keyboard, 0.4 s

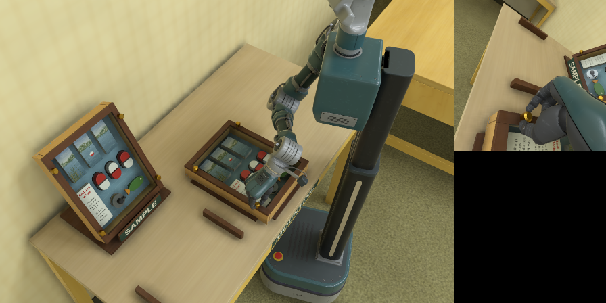R 102 1245 798, -3 100 1, -83 -2 -56, 8, tips 16 31 124, 15 63 126, 7 45 63, -10 43 56, -22 42 51. Base. Camera 1326, 0 77 63, 100 0 0

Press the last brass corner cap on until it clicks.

> r3 z7 thumb 0 -5 0 index 0 3 0 middle 0 0 6 ring 0 -2 5 little 0 -2 4
